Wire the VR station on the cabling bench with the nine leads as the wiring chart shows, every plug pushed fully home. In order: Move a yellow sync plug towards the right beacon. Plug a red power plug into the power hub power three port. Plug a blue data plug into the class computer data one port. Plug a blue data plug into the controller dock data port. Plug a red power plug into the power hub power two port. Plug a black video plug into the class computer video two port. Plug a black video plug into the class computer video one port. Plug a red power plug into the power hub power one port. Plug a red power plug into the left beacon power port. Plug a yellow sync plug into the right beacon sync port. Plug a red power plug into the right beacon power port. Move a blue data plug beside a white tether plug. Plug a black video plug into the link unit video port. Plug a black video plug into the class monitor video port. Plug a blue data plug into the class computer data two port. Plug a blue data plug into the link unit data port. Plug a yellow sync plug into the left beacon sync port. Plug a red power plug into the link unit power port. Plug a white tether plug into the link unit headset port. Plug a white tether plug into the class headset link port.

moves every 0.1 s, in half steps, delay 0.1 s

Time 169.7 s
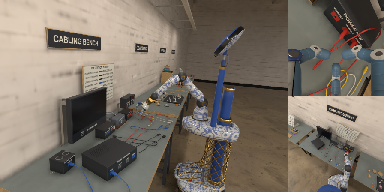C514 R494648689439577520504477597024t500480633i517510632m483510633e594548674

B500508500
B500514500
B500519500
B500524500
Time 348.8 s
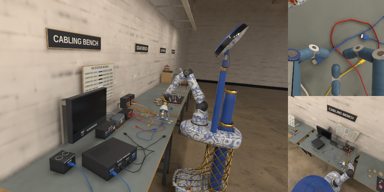C514 R555655663489584447407473476029t500477633i520511632m480511633e608538677

R493482468497462500500
R493484466499464499500
R492488464500464500500
R494490463500464500500
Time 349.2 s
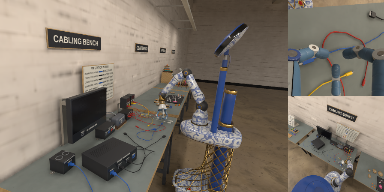C514 R554651656505584446417473451029t500477633i520511632m480511633e605539675

R492492461500462500500
R492492461500462500500
R492494461500464500500
R492496461500464500500
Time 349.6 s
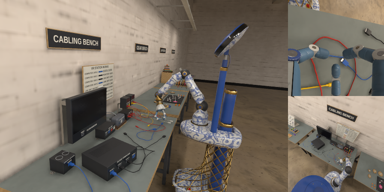C514 R553649648520584449434473430029t500477633i520511632m480511633e600540672

R492496461500464500500
R492496461500464500500
R495498461500464500500
R495498461500464500500
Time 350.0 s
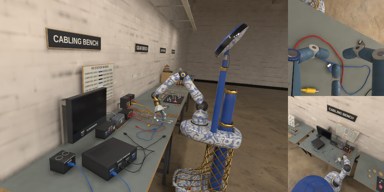C514 R552649638534584458459473413029t500477633i520511632m480511633e593544668

R494498460499464499500
R492498461499464499500
R492500461500464500500
R494500460501464501500
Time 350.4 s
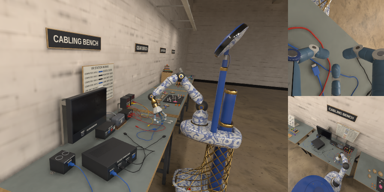C514 R551648631544584467482473406029t500477633i520511632m480511633e588547665

R494500457500464500500
R492498459500464500500
R494500460500464500500
R496500460500464500500
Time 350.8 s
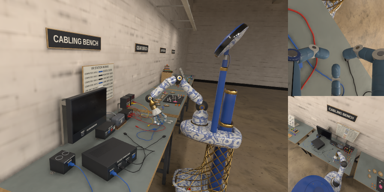C514 R549648621552584483512473404029t500477633i520511632m480511633e581552657

R495500461500464500500
R494502460500462500500
R495502459500462500500
R496502460500464500500
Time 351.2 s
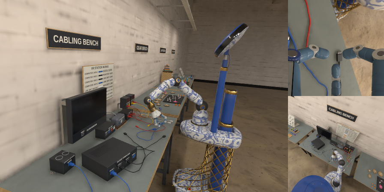C514 R548649613555584498539473412029t500477633i520511632m480511633e576556649

R496500460499464501500
R495502459499464501500
R495502459500464500500
R494502460500464500500
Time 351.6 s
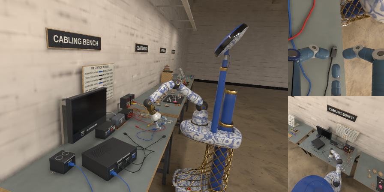C514 R547649605554584511559472424029t500477633i520511632m480511633e574560643

R496504460500464500500
R496504460501464501500
R496506460501464501500
R496508460500464500500
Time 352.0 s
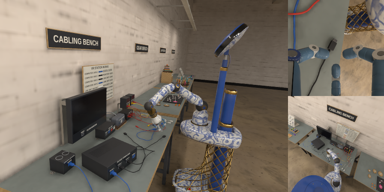C514 R546650597548584526578473443029t500477633i520511632m480511633e571565633

R496512463500464500500
R499516466499464501500
R501518475499466501500
R502520485500472500500
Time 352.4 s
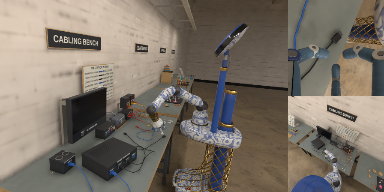C514 R546653589540584538590472467029t500477633i520511632m480511633e571570624

R503520495500480500500
R504518502499488501500
R504512504
hold
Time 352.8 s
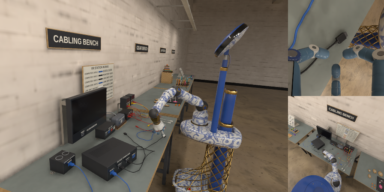C514 R546657589534584542594472479029t500477633i520511632m480511633e571572621

hold
R500498500
R501500501t500503500i498499500m502499500
R505506509t500503499i497499499m503498499
R510512518500502500500t500508495i489494493m511494493
R517518525t500501499i498499499m502499499
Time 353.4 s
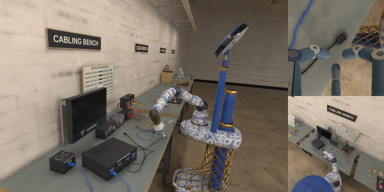C514 R547658589534584542594473479026t500480633i518510632m482511632e571571622

R520522531500502500500t500505497i493496496m508496496
R517524528500504500500t500497503i504503504m496502504
R513522521m496502503
R507520510
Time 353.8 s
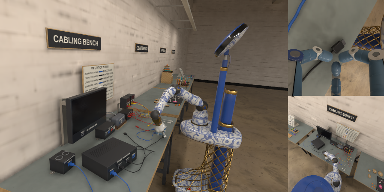C514 R550663595535584542593473477014t500484630i512507629m488507629e571569626

R503516503
R500516500
R500516500i501500500
R500514500
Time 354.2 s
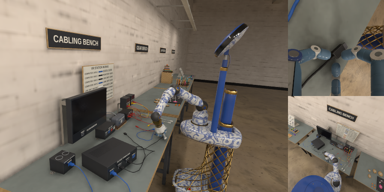C514 R551667597535584541593473477023t500480633i517510632m483510632e570570626

R500510500
hold
R501510501501500499500t500498501
Rm499499501
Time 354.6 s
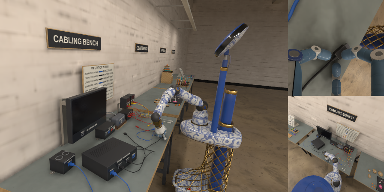C514 R551668597534584541593474476023t500482632i517510632m484510632e570570626

Rm498499501
Rt500501501i498499500m500498501
R501506501t500504501i496498500m503497501
R501502501
Rt500504500i496498500m503496500
